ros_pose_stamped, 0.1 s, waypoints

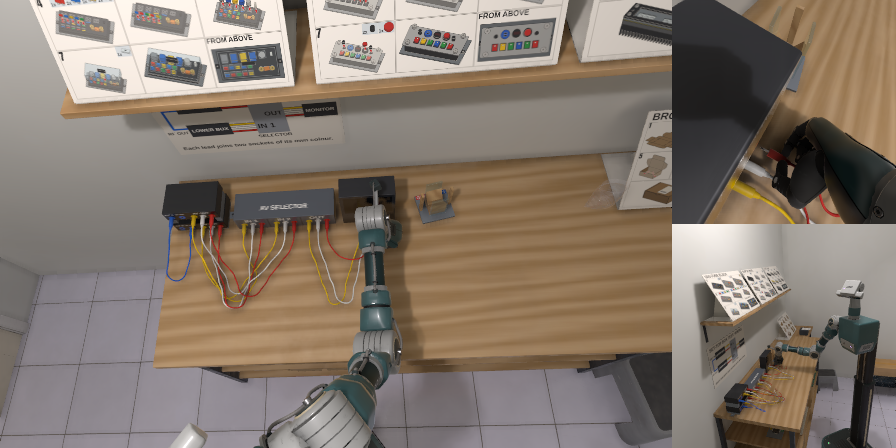R 430 -574 23, 42 20 -89, -55 -72 -42, 0, tips 19 35 106, 19 56 108, 7 45 63, -10 43 56, -22 42 51. Base. Camera 8 -234 1276, 38 -19 -91, -62 -78 -10
pose: {position: {x: 0.4300, y: -0.5742, z: 0.0226}, orientation: {x: -0.913, y: 0.333, z: -0.167, w: 0.169}}
gripper: {position: 0.0005}
thumb: {thumb_x: 0.0194, thumb_y: 0.0348, thumb_z: 0.1056}
index: {index_x: 0.0193, index_y: 0.0556, index_z: 0.1080}
middle: {middle_x: 0.0067, middle_y: 0.0451, middle_z: 0.0629}
ring: {ring_x: -0.0104, ring_y: 0.0432, ring_z: 0.0561}
little: {little_x: -0.0219, little_y: 0.0416, little_z: 0.0511}
base: {forward: 0.0000, left: 0.0000, turn_left: 0.000}

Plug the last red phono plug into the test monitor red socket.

pose: {position: {x: 0.4344, y: -0.5776, z: 0.0216}, orientation: {x: -0.915, y: 0.326, z: -0.167, w: 0.171}}
gripper: {position: 0.0000}
thumb: {thumb_x: 0.0202, thumb_y: 0.0429, thumb_z: 0.1017}
index: {index_x: 0.0205, index_y: 0.0469, index_z: 0.1032}
ring: {ring_x: -0.0098, ring_y: 0.0420, ring_z: 0.0559}
little: {little_x: -0.0213, little_y: 0.0412, little_z: 0.0516}
